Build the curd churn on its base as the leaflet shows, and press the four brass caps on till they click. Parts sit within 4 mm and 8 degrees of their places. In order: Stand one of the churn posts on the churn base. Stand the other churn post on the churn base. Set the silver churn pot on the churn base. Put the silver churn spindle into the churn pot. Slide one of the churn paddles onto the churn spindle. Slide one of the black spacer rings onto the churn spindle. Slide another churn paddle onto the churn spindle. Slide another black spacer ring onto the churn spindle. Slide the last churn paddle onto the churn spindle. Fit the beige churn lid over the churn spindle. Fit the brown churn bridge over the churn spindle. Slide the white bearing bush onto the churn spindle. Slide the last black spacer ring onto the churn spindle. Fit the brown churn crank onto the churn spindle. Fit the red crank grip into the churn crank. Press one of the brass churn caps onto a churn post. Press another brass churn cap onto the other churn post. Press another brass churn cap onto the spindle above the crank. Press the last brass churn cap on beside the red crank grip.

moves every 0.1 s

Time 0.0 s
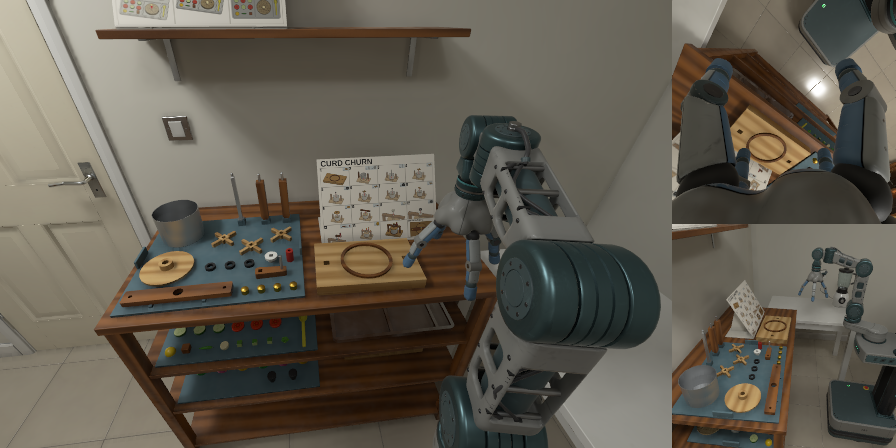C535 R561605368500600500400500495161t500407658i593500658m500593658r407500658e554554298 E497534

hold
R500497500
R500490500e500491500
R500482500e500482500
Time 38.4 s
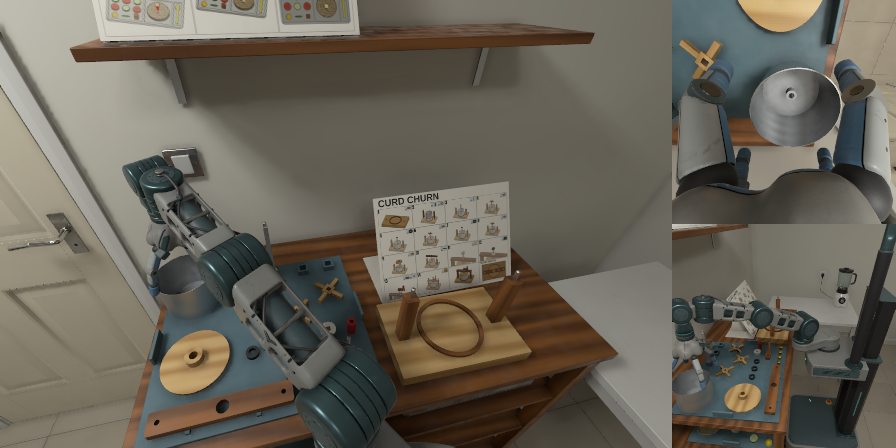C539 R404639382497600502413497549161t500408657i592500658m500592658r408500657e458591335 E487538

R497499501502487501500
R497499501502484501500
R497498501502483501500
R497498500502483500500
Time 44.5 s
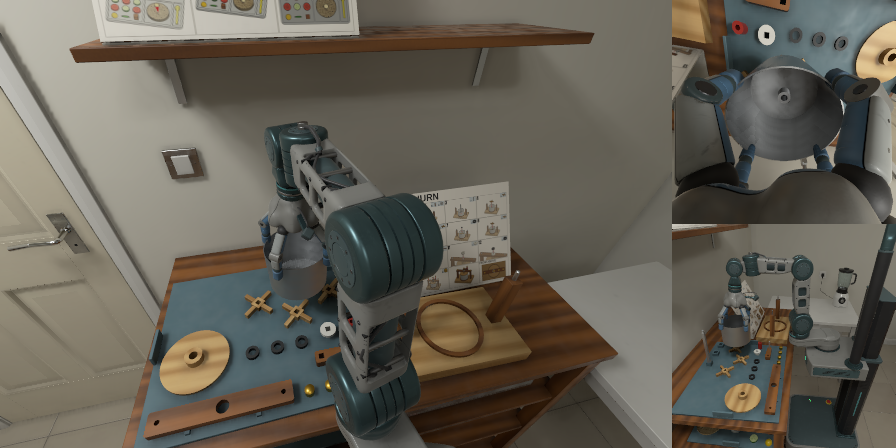C539 R479617375496600507409493542138t500422658i579500658m500579658r422500658e511552306 E487538

R555482502499518499500
R555482502499518500500
R556483502499518500500
R556486502499517499500
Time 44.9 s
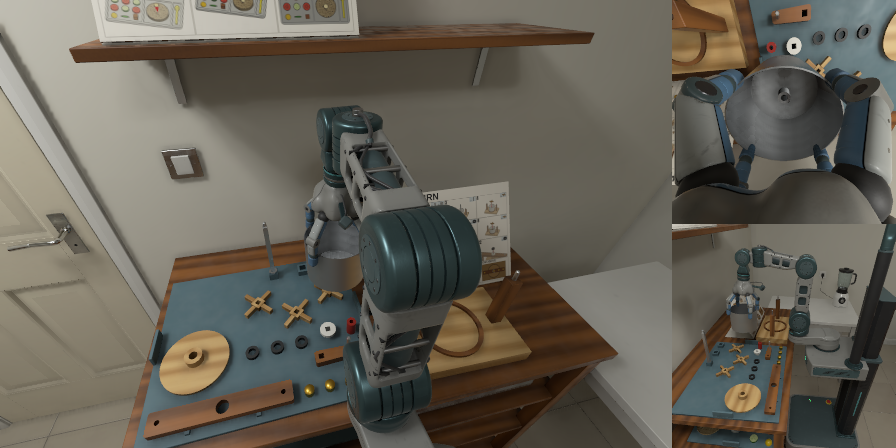C539 R503610376498600507424494564138t500422658i579500658m500579658r422500658e519552302 E487538

R555488503500516499500
R556490503500515499500
R558492503500514500500
R558495502500513500500
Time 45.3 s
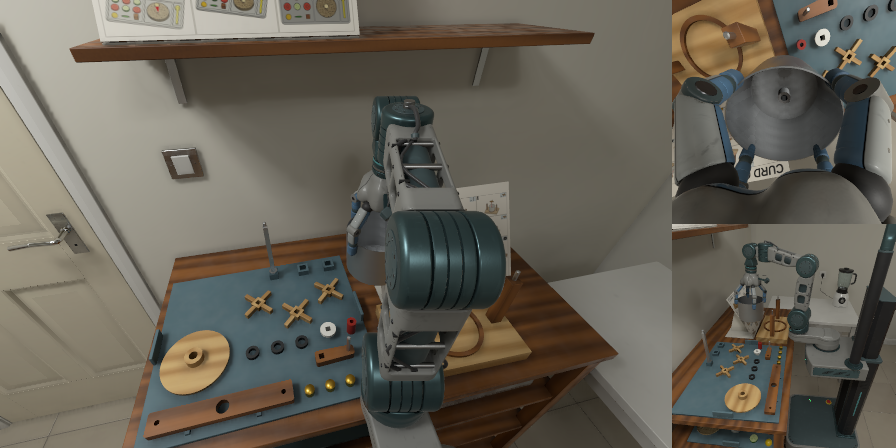C539 R527607377500600507439494579138t500422658i579500658m500579658r422500658e524552301 E487538

R557498500500512500500e509500505
R556501497500511499500
R555504494500511499500
R553509489500510500500
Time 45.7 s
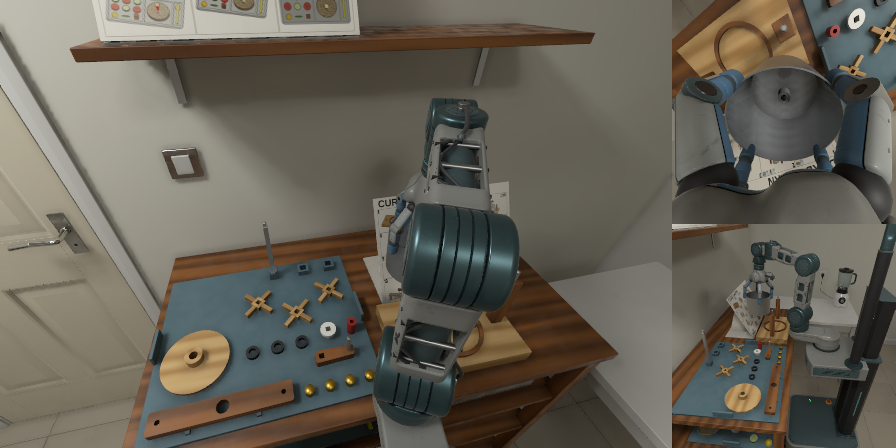C539 R550608376502600507453495588138t500422658i579500658m500579658r422500658e529552302 E487538

R549515483500509500500
R539521474500507500500
R529526467500505499500
R519530463500503499500
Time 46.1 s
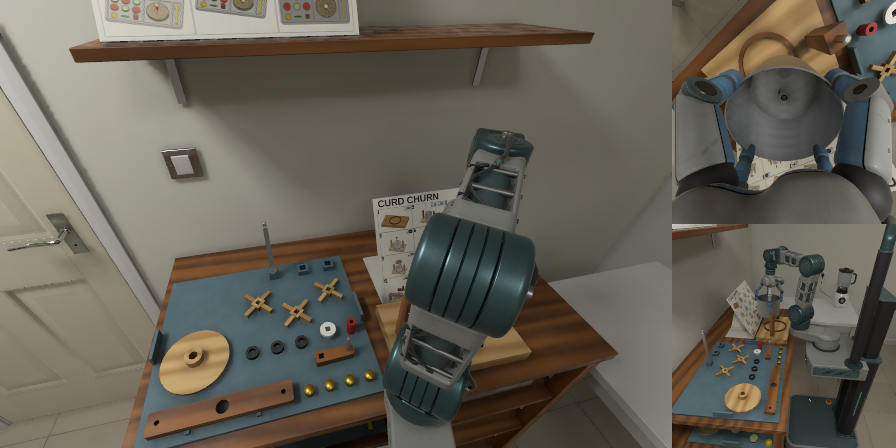C539 R566619364502600507461494592138t500422658i579500658m500579658r422500658e530553298 E487538

R513532463499502499500
R507531469
R504527477
R503522489
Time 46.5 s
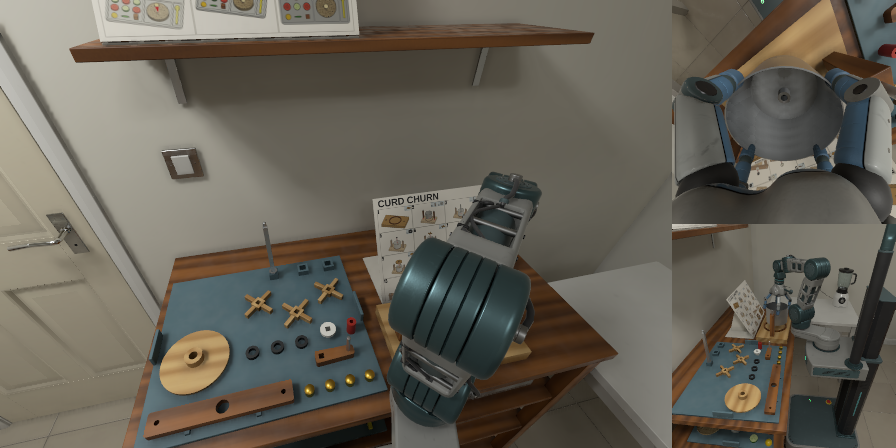C539 R569632353503600507462495592138t500422658i579500658m500579658r422500658e526555290 E487538

R503517499
R503512504
R502507505
R501503504
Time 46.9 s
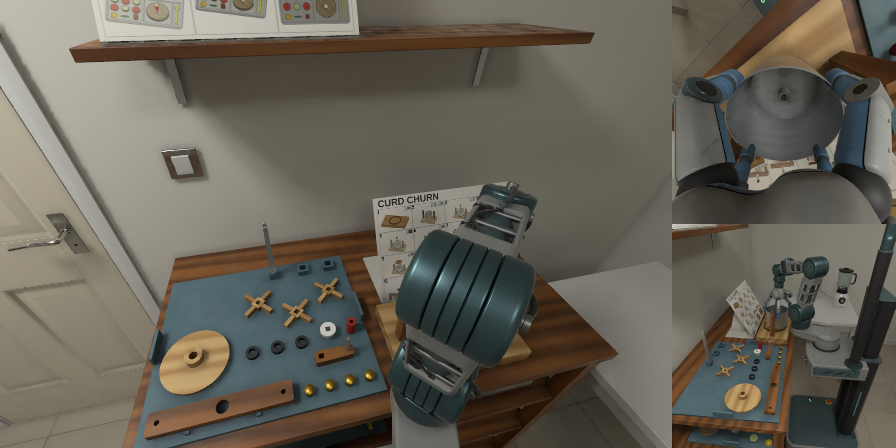C539 R570637354503600506462495592138t500422658i579500658m500579658r422500658e528555292 E487538

R501502503
R501501502
R501500501
R500499501
